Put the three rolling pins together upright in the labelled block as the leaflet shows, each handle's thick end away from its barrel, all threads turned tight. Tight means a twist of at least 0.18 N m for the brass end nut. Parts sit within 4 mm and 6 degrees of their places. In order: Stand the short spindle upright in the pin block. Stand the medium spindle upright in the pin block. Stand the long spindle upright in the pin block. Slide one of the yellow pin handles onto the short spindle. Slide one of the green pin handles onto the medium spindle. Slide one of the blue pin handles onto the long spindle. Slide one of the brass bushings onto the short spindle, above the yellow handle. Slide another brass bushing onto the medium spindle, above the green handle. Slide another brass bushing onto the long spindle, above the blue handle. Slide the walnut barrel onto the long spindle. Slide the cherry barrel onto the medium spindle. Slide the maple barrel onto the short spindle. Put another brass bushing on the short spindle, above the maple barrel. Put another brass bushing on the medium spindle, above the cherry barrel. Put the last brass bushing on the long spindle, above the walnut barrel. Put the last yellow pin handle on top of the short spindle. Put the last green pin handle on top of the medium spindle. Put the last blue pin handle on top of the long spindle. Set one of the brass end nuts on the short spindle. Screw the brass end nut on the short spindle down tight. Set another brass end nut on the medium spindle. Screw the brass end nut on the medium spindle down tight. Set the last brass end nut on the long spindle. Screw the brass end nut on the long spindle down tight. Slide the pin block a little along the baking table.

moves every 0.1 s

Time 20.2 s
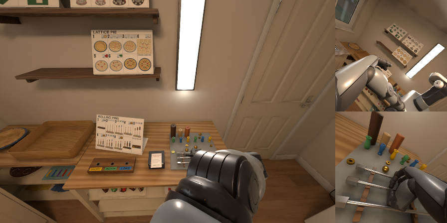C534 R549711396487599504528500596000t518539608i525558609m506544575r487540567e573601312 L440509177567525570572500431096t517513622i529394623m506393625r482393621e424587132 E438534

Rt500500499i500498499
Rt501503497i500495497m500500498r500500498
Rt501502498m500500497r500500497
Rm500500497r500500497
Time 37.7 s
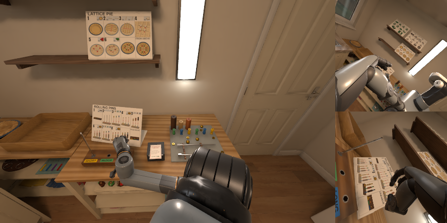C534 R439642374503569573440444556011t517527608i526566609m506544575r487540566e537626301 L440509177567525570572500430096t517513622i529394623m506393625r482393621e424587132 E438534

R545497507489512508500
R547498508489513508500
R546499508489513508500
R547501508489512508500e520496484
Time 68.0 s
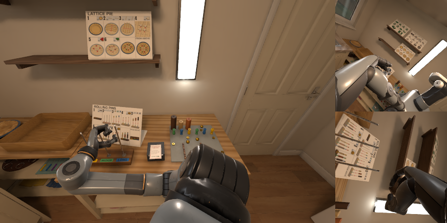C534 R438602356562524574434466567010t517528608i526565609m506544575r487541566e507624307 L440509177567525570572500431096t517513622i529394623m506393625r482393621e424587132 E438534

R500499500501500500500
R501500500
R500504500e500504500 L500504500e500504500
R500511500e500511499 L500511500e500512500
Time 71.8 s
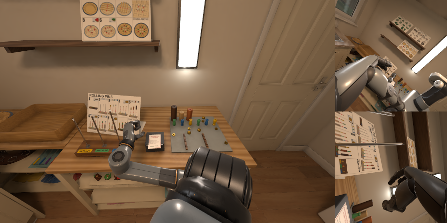C534 R466612375548540578456434561029t517514623i526576625m506544575r487541566e540624307 L440509177567525570572500430096t517513622i529394623m506393625r482393621e424587132 E438534

R531510521503499519500e533491496
R531510520502499518500t500502500e530491493
R530509520501499518500t500502500e528491491
R529509520501499519500t500503500
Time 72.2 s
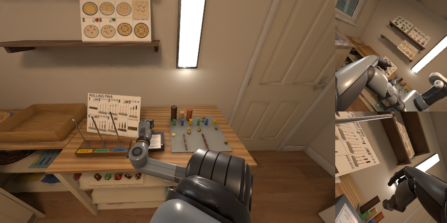C534 R479617385534550580476423558026t517516623i526573625m506544575r487541566e553620304 L440509177567525570572500430096t517513622i529394623m506393625r482393621e424587132 E438534

R529510519500499519500t500501500i500498500
R529510519499499518500t500505500i499494499m500500499r500500499
R530510520499499518500t500501500i500499500m500500501r500500501
R530510520498499519500t500501500i500502500
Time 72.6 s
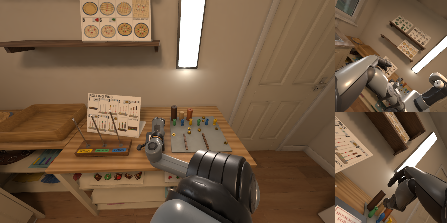C534 R491621393517558580497419559021t517520623i526569625m506544574r487541566e563617298 L440509177567525570572500430096t517513622i529394623m506393625r482393621e424587132 E438534

R530510520497499519500m500500501e518490491
R531510520496500518500e517490492
R532510521494500517500
R531510521493500517500
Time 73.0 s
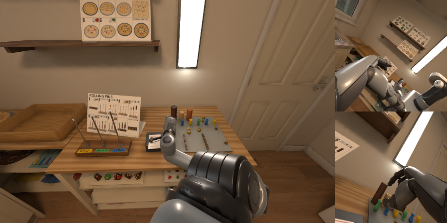C534 R504626402499565576519426564023t517519623i526573625m506544575r487541567e570612294 L440509177567525570572500430096t517513622i529394623m506393625r482393621e424587132 E438534

R531510521492501517500
R532510522490503516500e507495498
R532510522489504514500e506493503
R531510521489505513500e505493506
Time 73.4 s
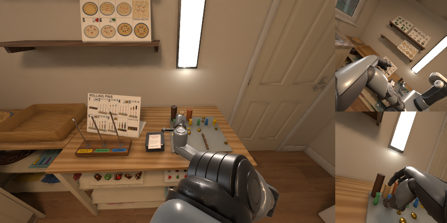C534 R518631412485574566538443573023t517519623i526573625m506544575r487541567e573610293 L440509177567525570572500430096t517513622i529394623m506393625r482393621e424587132 E438534

R531510521488506512500e505493509
R529510520487507510500e504492514
R528509519486508509500e503490517
R527509519486510508500e501490519
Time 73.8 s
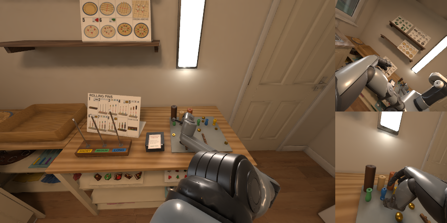C534 R530636420477582553553465577023t517519623i526573625m506544575r487541567e575606299 L440509177567525570572500431096t517513622i529394623m506393625r482393621e424587132 E438534

R526508518486511507500
R525508516486511506500
R524508516487512506500
R524507515488513505500
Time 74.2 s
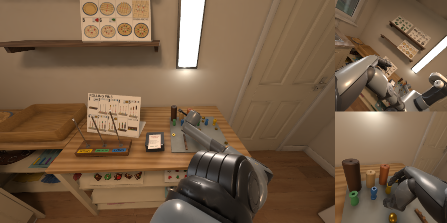C534 R542640427476589539569487571023t517519623i526573625m506544575r487541567e573603307 L440509177567525570572500431096t517513622i529394623m506393625r482393621e424587132 E438534

R523507514488514504500
R522506512488514503500
R519505510490513503500
R515503507493511502500e492494516
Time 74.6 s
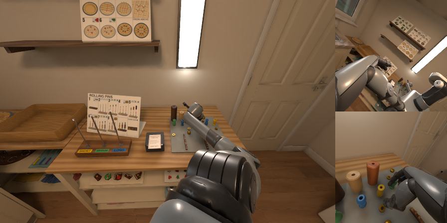C534 R551643432477593528582503557023t517519623i526573625m506544575r487541567e568602317 L440509177567525570572500431096t517513622i529394623m506393625r482393621e424587132 E438534

R510502504495507501500
R505501501497504500500
hold
L500500500
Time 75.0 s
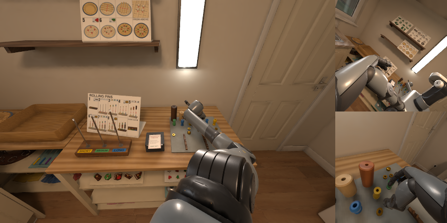C534 R554644433478594525586507550023t517519623i526573625m506544575r487541567e567600320 L440509177567525570572500431096t517513622i529394623m506393625r482393621e424587132 E438534

hold
R499501501
R495506506
R491512511
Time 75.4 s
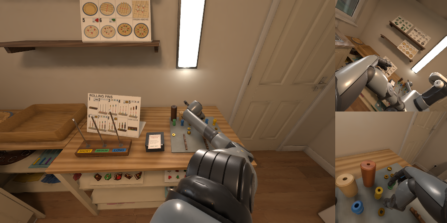C534 R552646435478594525586507550023t517519623i526573625m506544575r487541567e565601321 L440509177567525570572500431096t517513622i529394623m506393625r482393621e424587132 E438534

R491515511
R492514510
R494512508
R495510506
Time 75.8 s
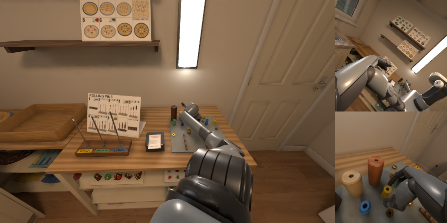C534 R549651439478594525586507550023t517519623i526573625m506544575r487541567e560602325 L440509177567525570572500431096t517513622i529394623m506393625r482393621e424587132 E438534

R497506504
hold
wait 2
Rt500506500i500494500
Rt500511500i499489500
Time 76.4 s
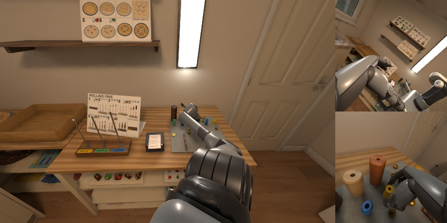C534 R549652440478594525586507550021t517520623i526572625m506544575r487541567e558602326 L440509177567525570572500431096t517513622i529394623m506393625r482393621e424587132 E438534

Rt500512500i499489500
Rt500503499i500497499m500500499r500500499
Rt500506499i499494498m500500497r500500498
Rt501510497i499489496r500500497
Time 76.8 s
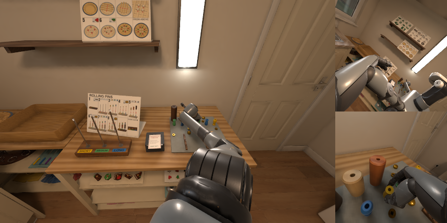C534 R549652440478594525586507550008t517529623i525563624m506544574r487541566e558602326 L440509177567525570572500430096t517513622i529394623m506393625r482393621e424587132 E438534

Rt501511497i499488496m500500497r500500497
Rt501511497m500500497r500500497
Rt502509498i499489497m500500497r500500497
Rm500500497r500500497
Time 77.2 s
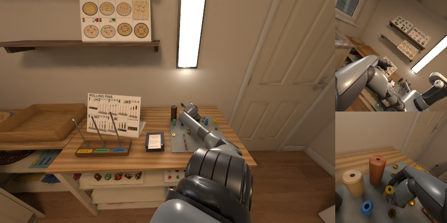C534 R549652440478594526586507550004t515532622i525561624m506544570r487541562e558602326 L440509177567525570572500431096t517513622i529394623m506393625r482393621e424587132 E438534

Rm500500497r500500497
R500495499i499489496m500500497r500500497
R500487499
R499479500500499500500m500500497r500501498
